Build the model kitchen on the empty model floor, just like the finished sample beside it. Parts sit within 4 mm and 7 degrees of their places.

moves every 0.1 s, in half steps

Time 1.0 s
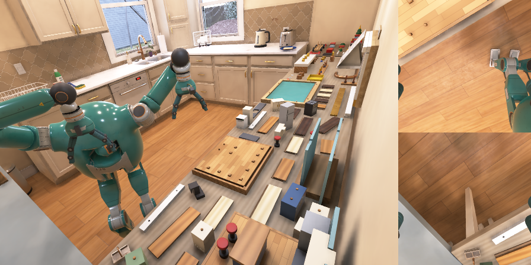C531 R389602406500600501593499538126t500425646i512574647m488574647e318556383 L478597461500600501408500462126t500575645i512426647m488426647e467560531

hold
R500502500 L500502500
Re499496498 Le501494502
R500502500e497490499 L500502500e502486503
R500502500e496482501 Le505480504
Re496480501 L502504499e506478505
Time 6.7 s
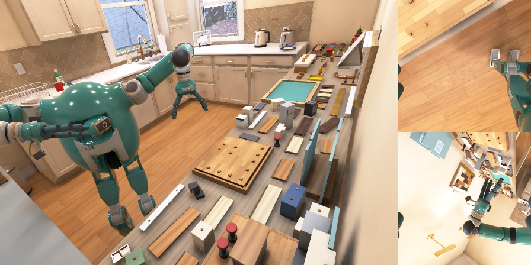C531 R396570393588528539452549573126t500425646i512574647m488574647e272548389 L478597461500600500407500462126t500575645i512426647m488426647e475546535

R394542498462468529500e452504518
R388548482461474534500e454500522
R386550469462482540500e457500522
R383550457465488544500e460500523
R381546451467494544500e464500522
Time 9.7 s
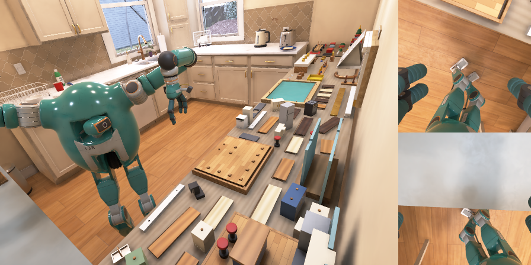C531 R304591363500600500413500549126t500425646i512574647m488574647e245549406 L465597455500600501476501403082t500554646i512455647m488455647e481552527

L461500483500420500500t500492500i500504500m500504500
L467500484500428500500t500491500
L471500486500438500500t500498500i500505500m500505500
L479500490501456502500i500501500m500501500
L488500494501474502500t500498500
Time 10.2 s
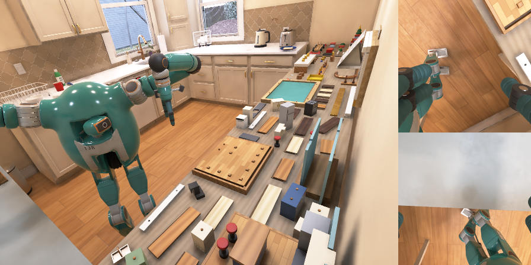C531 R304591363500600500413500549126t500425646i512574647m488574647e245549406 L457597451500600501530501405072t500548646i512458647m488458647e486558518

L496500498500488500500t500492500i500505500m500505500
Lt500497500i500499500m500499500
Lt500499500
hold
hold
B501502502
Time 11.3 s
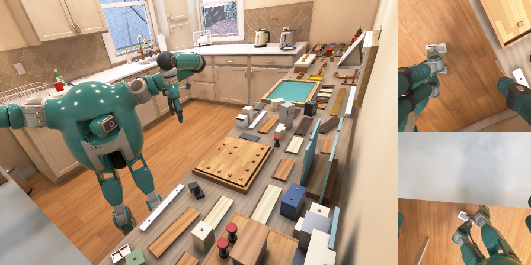C531 R318591360500600500411500545126t500425646i512574647m488574647e255549402 L466597455500600500538500407069t500544646i512457647m488457647e491559521

B513524523
B515527526
R503500501 B516530529
B517532531
B517534533
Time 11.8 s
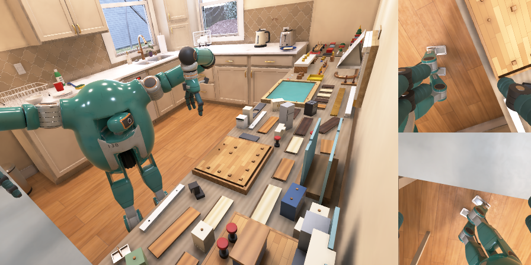C531 R350591356500600500407500536126t500425646i512574647m488574647e282549391 L487597467500600500547500412069t500544646i512457647m488457647e504559534

B518536535
B519537536
B520538537
B520539537
B520539537
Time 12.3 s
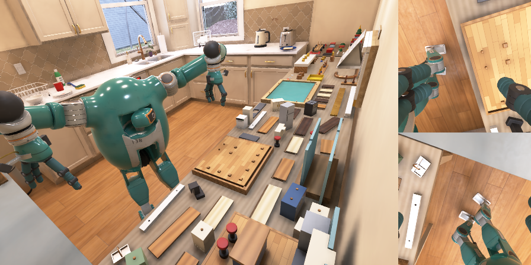C531 R392591356500600500402500522126t500425646i512574647m488574647e319549381 L513597485500600500559500419069t500544646i512457647m488457647e520559554

B520539537
B520538537
B519537536
B518535534
B517533532
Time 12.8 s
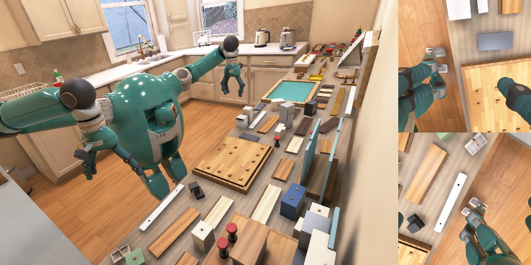C531 R433591362500600500400500509126t500425646i512574647m488574647e357549377 L535597506500600500570500428069t500544646i512457647m488457647e532559576

B516531530
B515528527
B514526525
B512523522
B510519519
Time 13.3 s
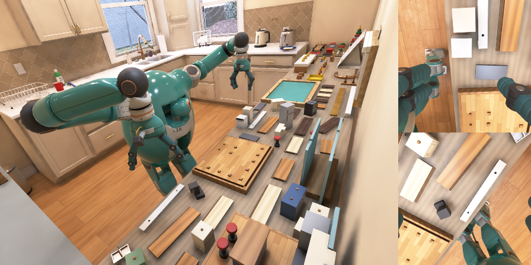C531 R461591369500600500400500499126t500425646i512574647m488574647e386549377 L549597522500600500576500435069t500544646i512457647m488457647e540559592

B508515515
B506511511
B504508507
B502504504
hold
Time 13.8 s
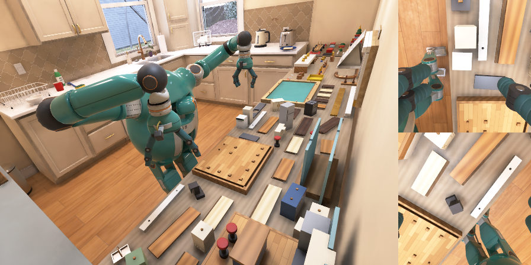C531 R470591372500600500400500496126t500425646i512574647m488574647e397549378 L553597528500600500578500438069t500544646i512457647m488457647e542559599

hold
hold
hold
hold
L496512501500498500500
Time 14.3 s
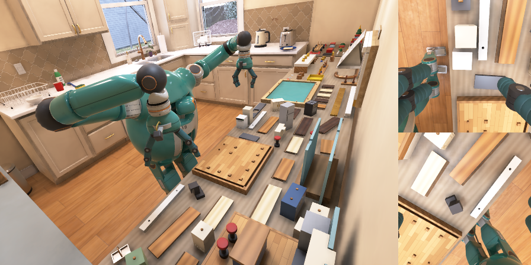C531 R470591372500600500400500496126t500425646i512574647m488574647e396549378 L552597528500600500578500438069t500544646i512457647m488457647e542559599

L490526500
L493550500500498500500
L498572501
L501586502
L500590500
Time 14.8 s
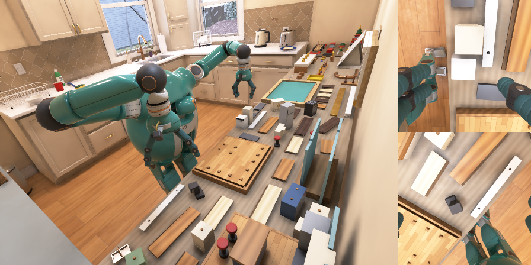C531 R470591372500600500400500496126t500425646i512574647m488574647e397549378 L551615528500600500579501439069t500544646i512457647m488457647e540559601

L500588500
L500578500
L500558500
L500534500
L500516500
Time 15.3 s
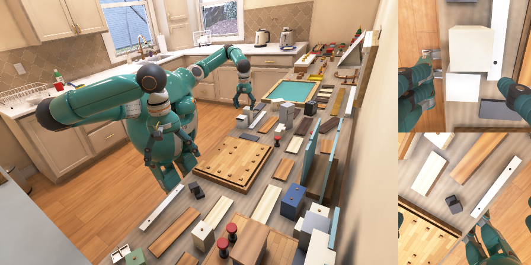C531 R470591372500600500400500496126t500425646i512574647m488574647e397549378 L551631528500600500579500439069t500544646i512457647m488457647e541564602

hold
hold
hold
L493500493
L485504481
L478518471
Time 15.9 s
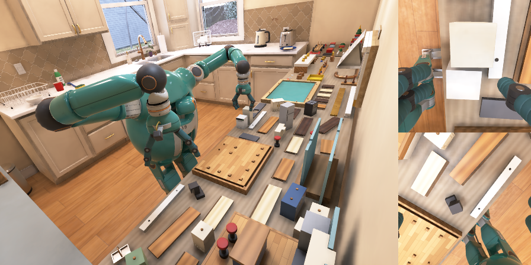C531 R470591372500600500400500496126t500425646i512574647m488574647e397549378 L549632526500600500579500439069t500544646i512457647m488457647e543567600

L475534471500498500500
L484550480
L492558491t500496500i500504500m500504500
L497548499t500495500i500505500m500505500
L500530500
